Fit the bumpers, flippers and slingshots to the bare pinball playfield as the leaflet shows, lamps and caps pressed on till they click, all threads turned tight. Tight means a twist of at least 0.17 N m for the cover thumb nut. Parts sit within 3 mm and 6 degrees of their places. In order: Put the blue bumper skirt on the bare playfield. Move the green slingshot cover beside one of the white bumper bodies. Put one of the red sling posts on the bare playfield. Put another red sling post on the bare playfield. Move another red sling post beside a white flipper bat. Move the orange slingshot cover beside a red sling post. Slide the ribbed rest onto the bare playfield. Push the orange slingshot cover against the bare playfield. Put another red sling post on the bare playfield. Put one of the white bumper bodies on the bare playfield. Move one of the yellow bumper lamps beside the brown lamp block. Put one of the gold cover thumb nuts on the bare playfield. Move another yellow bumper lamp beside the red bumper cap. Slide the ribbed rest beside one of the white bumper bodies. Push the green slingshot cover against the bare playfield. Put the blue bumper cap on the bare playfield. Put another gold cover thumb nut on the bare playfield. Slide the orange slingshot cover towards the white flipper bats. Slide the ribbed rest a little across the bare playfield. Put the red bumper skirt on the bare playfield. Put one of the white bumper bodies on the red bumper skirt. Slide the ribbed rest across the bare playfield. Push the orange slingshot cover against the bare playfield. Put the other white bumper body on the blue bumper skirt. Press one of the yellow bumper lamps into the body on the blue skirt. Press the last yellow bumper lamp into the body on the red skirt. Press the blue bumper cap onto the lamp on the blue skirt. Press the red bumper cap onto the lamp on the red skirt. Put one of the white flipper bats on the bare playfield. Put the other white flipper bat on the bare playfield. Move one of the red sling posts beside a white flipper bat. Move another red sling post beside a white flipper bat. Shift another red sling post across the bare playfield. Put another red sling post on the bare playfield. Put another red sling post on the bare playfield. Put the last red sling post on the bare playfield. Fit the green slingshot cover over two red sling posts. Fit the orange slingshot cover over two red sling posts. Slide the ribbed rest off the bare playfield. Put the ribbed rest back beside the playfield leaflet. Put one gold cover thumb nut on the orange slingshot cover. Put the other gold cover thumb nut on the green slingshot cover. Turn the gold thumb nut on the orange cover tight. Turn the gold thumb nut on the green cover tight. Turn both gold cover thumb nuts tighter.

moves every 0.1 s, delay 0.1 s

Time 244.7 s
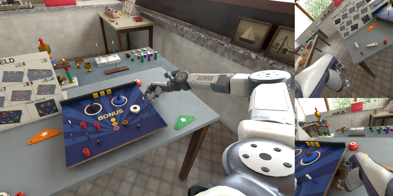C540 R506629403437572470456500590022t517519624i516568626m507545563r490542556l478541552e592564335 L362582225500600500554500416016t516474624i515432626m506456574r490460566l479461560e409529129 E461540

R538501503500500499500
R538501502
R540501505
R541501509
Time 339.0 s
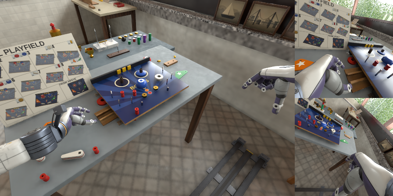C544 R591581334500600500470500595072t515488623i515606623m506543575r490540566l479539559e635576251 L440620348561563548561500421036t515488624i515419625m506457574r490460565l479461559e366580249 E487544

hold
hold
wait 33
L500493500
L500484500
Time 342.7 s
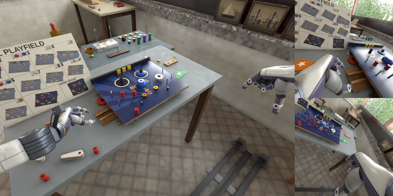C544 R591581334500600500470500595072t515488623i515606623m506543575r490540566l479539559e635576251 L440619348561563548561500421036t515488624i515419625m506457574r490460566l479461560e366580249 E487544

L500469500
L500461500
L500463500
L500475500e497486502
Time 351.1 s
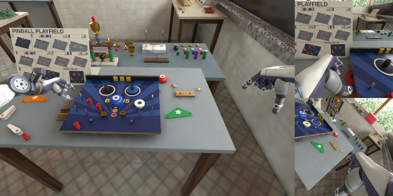C544 R591581334500600500470500595072t515488623i515606623m506543575r490540566l479539559e635576251 L408621385557581513522500402044t515494624i515413625m506457574r490460566l479461560e377571274 E487544

L516524505
L515522504
L511515503
L505507501
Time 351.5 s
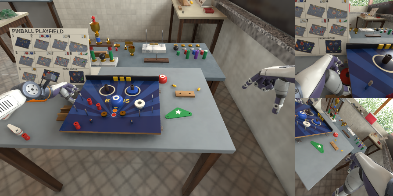C544 R591581334500600500470500595072t515488623i515606623m506543575r490540566l479539559e635575251 L414629386557581512521500402044t515494624i515413625m506457574r490460566l479461560e380575276 E487544

L503503500
hold
hold
Lt500501500
hold
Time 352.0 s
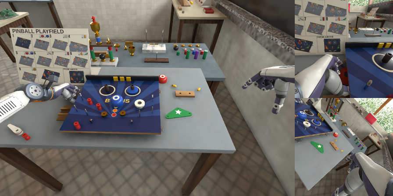C544 R591581334500600500470500595072t515488623i515606623m506543575r490540566l479539559e635576251 L414629387558581512521500402045t515494624i515413625m506457574r490460566l479461560e380575277 E487544

hold
Lt500495500i500504500
hold
Li500504500
Lt500495500i500505500
hold
Lt500495500i500505500
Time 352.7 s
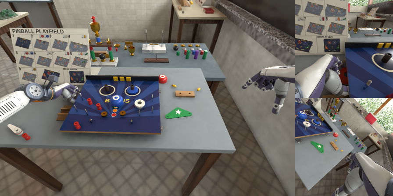C544 R591581334500600500470500595072t515488623i515606623m506543575r490540566l479539559e635576251 L414629387558581512521500402040t515492624i515418626m506457574r490460566l479461560e380575277 E487544

Li500505500
Lt500495500i500505500
Lt500494500i500505500
Lt500497500i500502499
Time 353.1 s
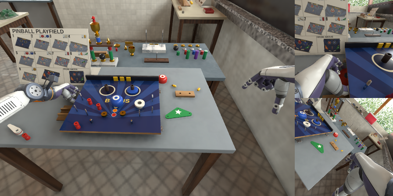C544 R591581334500600500470500595072t515488623i515606623m506543575r490540566l479539559e635576251 L414629387558581512521500402037t515492624i515422626m506457574r490460566l479461560e380575277 E487544

Lt501493500i501506499m500500498r500499499l500500499
Lt501490500i501508499m500500497r500500497l501500497
Lm500500497
Lt500489500m500500497r500500497l501499497
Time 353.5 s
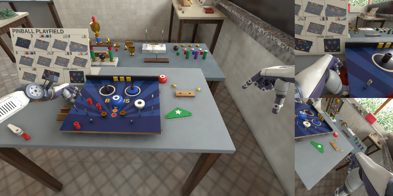C544 R591581334500600500470500595072t515488623i515606623m506543575r490540566l479539559e635576251 L414629386558581512521500402036t515491624i515424625m506457571r490460563l479461557e380575277 E487544

Li501508499m500500497r500500497l501500497
Lm500500497r500500497l500500498
Li500508499m500500497r500500497l500500498
hold
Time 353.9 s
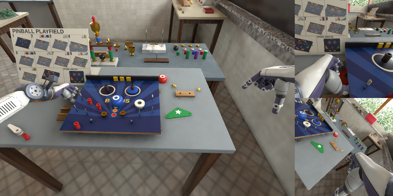C544 R591581334500600500470500595072t515488623i515606623m506543575r490540566l479539559e635576251 L414629386558581512521500402036t515491624i515424625m506457567r490460560l479461554e380575277 E487544

Lm500500497r500499497l500499498
L501503501
L497503501m500500497l500499498
L492503501
L486503501m500499498r499499499l500499499
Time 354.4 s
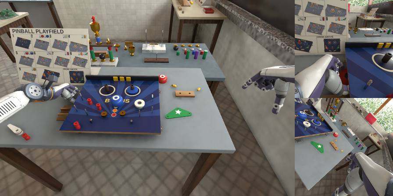C544 R591581334500600500470500595072t515488623i515606623m506543575r490540566l479539559e635576251 L413629387558581512521500402036t516491624i515424625m506457564r490459557l479459552e380576277 E487544

L482502501
L482502500
L485501500t498489499i501508499m500499500r500498499l500499500
L491495500
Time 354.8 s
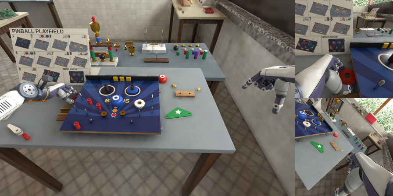C544 R591581334500600500470500595072t515488623i515606623m506543575r490540566l479539559e635576251 L407629387558581513521500402036t516491624i515424625m506455563r490458556l478459551e380576276 E487544

L495486500e496490499
L499470500e492480498
L501457500t501491499i500508499
L506448500
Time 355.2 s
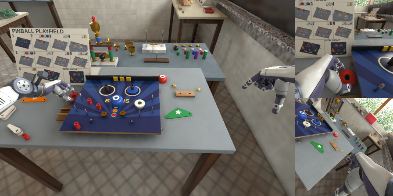C544 R591581334500600500470500595072t515488623i515606623m506543575r490540566l479539559e635575251 L406617387557581513521500402030t514486624i515427625m506455563r490457556l478458551e378570275 E487544

L514449501
L528459503i501509499
L542472505e505480510
L552486506e509485513
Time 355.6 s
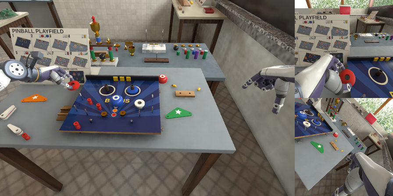C544 R591581334500600500470500595072t515488623i515606623m506543575r490540566l479539559e635576251 L419603388557581513521500402030t514486624i515427625m506455563r490457556l478458551e377562277 E487544

L554495506e512488516
L557500505
L555501505
L550506505
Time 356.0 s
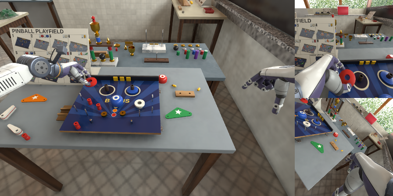C544 R591581334500600500470500595072t515488623i515606623m506543575r490540566l479539559e635575251 L440602390557581512521500402030t514486624i515427625m506455563r490457556l478458551e383558283 E487544

L543513505
L527518503
L511518501
L501512500
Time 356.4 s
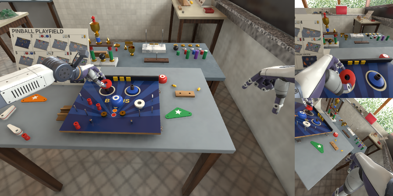C544 R591581334500600500470500595072t515488623i515606623m506543575r490540566l479539559e635575251 L449608391557581512521500402030t514486624i515427625m506455563r490457556l478458551e388560288 E487544

hold
hold
hold
hold
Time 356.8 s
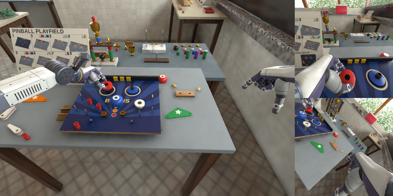C544 R591581334500600500470500595072t515488623i515606623m506543575r490540566l479539559e635576251 L449609391557581512521500402030t515486624i515427625m506455563r490457556l478458551e388561288 E487544

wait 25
Lt499491499
hold
hold
hold
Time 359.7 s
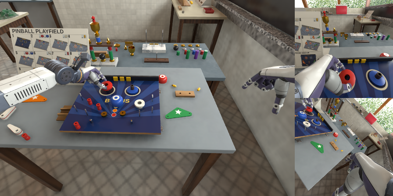C544 R591581334500600500470500595072t515488623i515606623m506543575r490540566l479539559e635576251 L449609391557581512521500402030t514486624i515428625m506455563r490457556l478458551e388561288 E487544

hold
hold
hold
Lt501491499
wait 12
Lt502491499
hold
hold
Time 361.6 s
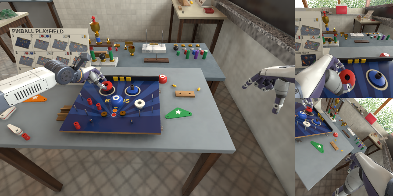C544 R591581334500600500470500595072t515488623i515606623m506543575r490540566l479539559e635576251 L449609391557581512521500402030t514486624i515428625m506455563r490457556l478458551e388561288 E487544

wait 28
Lt500491499
hold
hold
L499500501498500499500e501496501
L498499503496500498500
L496497506493499496500
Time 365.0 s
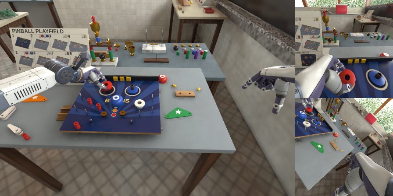C544 R591581334500600500470500595072t515488623i515606623m506543575r490540566l479539559e635575251 L449609391558581510521497402030t514486624i515428625m506455563r490457556l478458551e388560289 E487544

L496496508492499495500
L497496506493500496500
L498498504495501497500
hold
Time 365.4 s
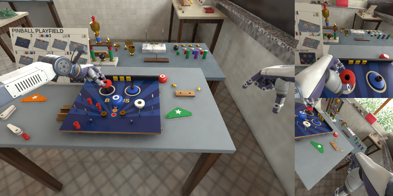C544 R591581334500600500470500595072t515488623i515606623m506543575r490540566l479539559e635575251 L448607393563578503521487403030t514486624i515428625m506455563r490457556l478458551e392561291 E487544

hold
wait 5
L500500500499500501500
hold
L501502500499500501500
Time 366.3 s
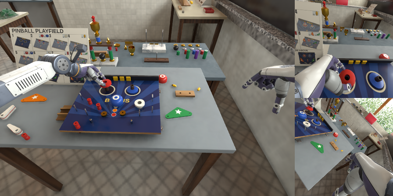C544 R591581334500600500470500595072t515488623i515606623m506543575r490540566l479539559e635575251 L448607393562578502521486403030t514486624i515428625m506455563r490457556l478458551e392561291 E487544

L500505500
L500507500
L500509500
L500511500
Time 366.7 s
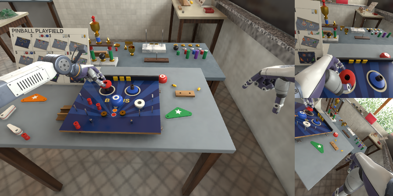C544 R591581334500600500470500595072t515488623i515606623m506543575r490540566l479539559e635575251 L448610393562579502521486403030t514486624i515428625m506455563r490457556l478458551e393562292 E487544

L500513500
L500514500
L500514500
L500510500
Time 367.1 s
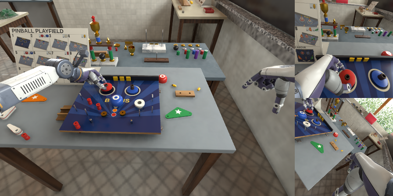C544 R591581334500600500470500595072t515488623i515606623m506543575r490540566l479539559e635575251 L448615393562579502521486403030t514486624i515428625m506455563r490457556l478458551e393565292 E487544

L500507500
L500504500
hold
hold
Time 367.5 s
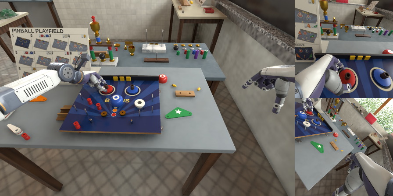C544 R591581334500600500470500595072t515488623i515606623m506543575r490540566l479539559e635575251 L448617393562579502521486403030t514486624i515428625m506455563r490457556l478458551e394566292 E487544

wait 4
Lt502491499
hold
hold
hold
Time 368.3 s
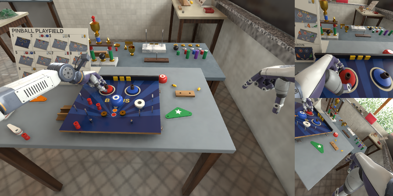C544 R591581334500600500470500595072t515488623i515606623m506543575r490540566l479539559e635575251 L448617393562579502521486403030t515486624i515428625m506455563r490457556l478458551e394566292 E487544

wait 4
Lt501493500i501506499
Lt500498500i500502500
Lt500501500i500499500
Lt500504500i500496500
Lt500506500i500493500m500500501
Lt500509500i500483500m500501505r500501502l500500503
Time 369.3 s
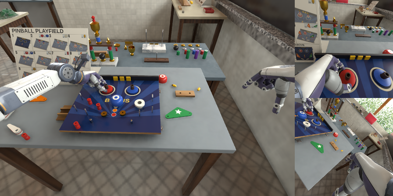C544 R591581334500600500470500595072t515488623i515606623m506543575r490540566l479539559e635575251 L448617393562579502521486403034t515488624i515425625m506455563r490457556l478458551e394566292 E487544

Lt500505500i500482499m500502507r500502506l501502505
Li500484499m500501508r500501504l501503506
Lm500500506r500502506l500501503
Lr500501505l500500502
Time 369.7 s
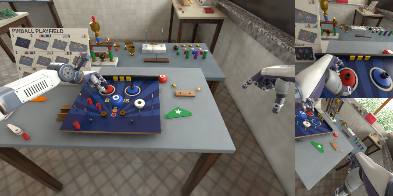C544 R591581334500600500470500595072t515488623i515606623m506543575r490540566l479539559e635575251 L448616393562579502521486403048t515495624i516407625m506456572r490459561l478460557e393566292 E487544

Li499498499m500500502l500500502
Li498500500r500500502
L500501500i498501500
L500497500i498502500l501500501
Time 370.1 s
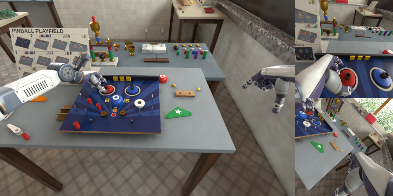C544 R591581334500600500470500595072t515488623i515606623m506543575r490540566l479539559e635575251 L448616393562579502521486403048t515495624i515407625m506456574r490460566l478460559e393566292 E487544

L500492500i499503500
L500484500i499504500e498487500
L500478500i500503501e498484501
L500479500i501503501e498487500
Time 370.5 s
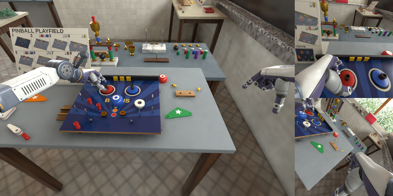C544 R591581334500600500470500595072t515488623i515606623m506543575r490540566l479539559e635576251 L448611393562579502521486403046t515495624i514411625m506456574r490460566l479460559e393562292 E487544

L500487500e499494500
L500493500e499498499
hold
L500500500
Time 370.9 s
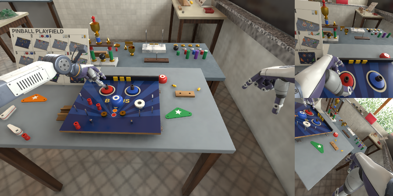C544 R591581334500600500470500595072t515488623i515606623m506543575r490540566l479539559e635576251 L448608393562579502521486403046t515495624i515412626m506456574r490460566l479460559e392561291 E487544

hold
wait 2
Lt500501500i501498500m500500503
Lt500506500i503492500m499496520
Lt500513500i506486500m498475543
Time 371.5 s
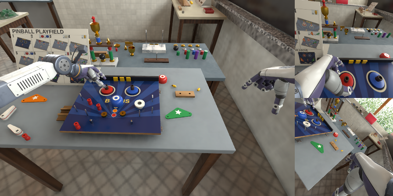C544 R591581334500600500470500595072t515488623i515606623m506543575r490540566l479539559e635576251 L448609393562579502521486403047t515495624i516411626m506457576r490460566l479460559e393561292 E487544

Lt500515499i506486499m499451545
Lt500511498i505491498m501443528
Li503496499m502467508
Lm501482500
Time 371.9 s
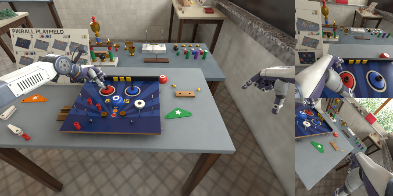C544 R591581334500600500470500595072t515488623i515606623m506543575r490540566l479539559e635576251 L448608393562579502521486403096t515511623i523397625m506401626r490460566l479460559e393561291 E487544

hold
hold
hold
L500493500t500483502i500512501m500512500
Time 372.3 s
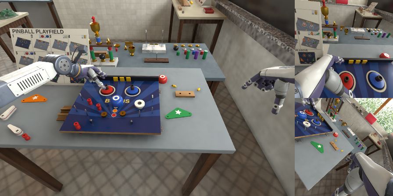C544 R591581334500600500470500595072t515488623i515606623m506543575r490540566l479539559e635576251 L448608393562579502521486403096t515512623i524395624m506394625r490460566l479460559e393561292 E487544

L502485498500500501500m500512500
L509476494500500503500t500485501i500512500m500511500
L519474488500500505500t500490500i500510500m500512500
L529479483500501510500t500496500i500511500m500512500
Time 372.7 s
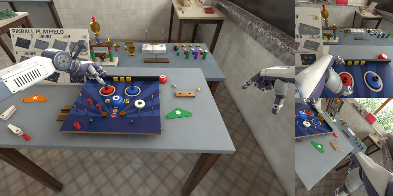C544 R591581334500600500470500595072t515488623i515606623m506543575r490540566l479539559e635576251 L451601391559581502521486403069t515494625i524410626m506409626r490460566l479460559e392556291 E487544

L536489478499501516500t500494500i500504500m500506500e510469507
L543496474499501519500i500504500m500505500e517466510
L546499472499501520500t500497500
L548499471500501520500t501500500i500501500m500502500
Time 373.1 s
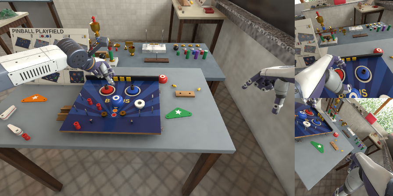C544 R591581334500600500470500595072t515488623i515606623m506543575r490540566l479539559e635575251 L468598380536593501523492403055t515488625i523418626m506418626r490460566l479460559e397543294 E487544

L549499470499501520500t501495499i500504499m500504499r500500498l500500499
L549499470499502519500t500499500i500501500m500501500r500500501l500501500
L549500471499502519500m500499500r500500501
L544503474499501518500t500502500r500500501e548481514
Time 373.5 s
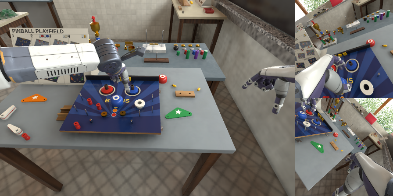C544 R591581334500600500470500595072t515488623i515606623m506543575r490540566l479539559e635575251 L484598369514599500523497403053t515487625i524419626m506420625r490460566l479461559e413535301 E487544

L536507478499501515500t500501500
L522511486500501509500
L510514494
L501511499
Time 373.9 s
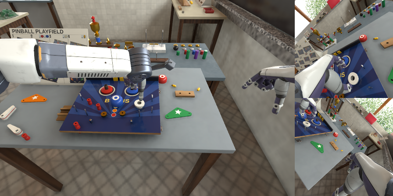C544 R591581334500600500470500595072t515488623i515606623m506543575r490540566l479539559e635576251 L493602363500600501522501402054t515488625i524419626m506418625r490460566l479461559e424533304 E487544

hold
hold
hold
hold
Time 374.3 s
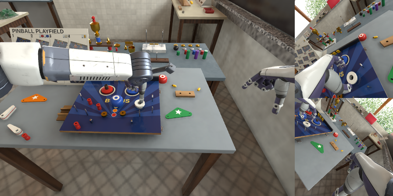C544 R591581334500600500470500595072t515488623i515606623m506543575r490540566l479539559e635576251 L493603363500600500522500402054t515488625i524419626m506418625r490460566l479461559e425534304 E487544

L500500500
hold
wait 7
L499507500
L499514500
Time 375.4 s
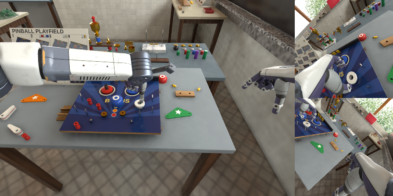C544 R591581334500600500470500595072t515488623i515606623m506543575r490540566l479539559e635576251 L493604363500600500522500402054t515488625i524419626m506418625r490460566l479461559e425534304 E487544

L498524500499500501500
L498528500e503511503
L499526500
L500518500
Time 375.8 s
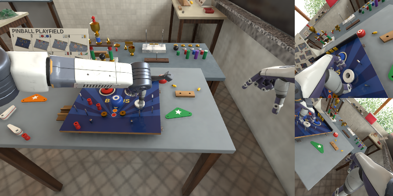C544 R591581334500600500470500595072t515488623i515606623m506543575r490540566l479539559e635576251 L492613363499600499522500402054t515488625i524419626m506418625r490460566l479461559e426539305 E487544

L500509499
hold
hold
hold
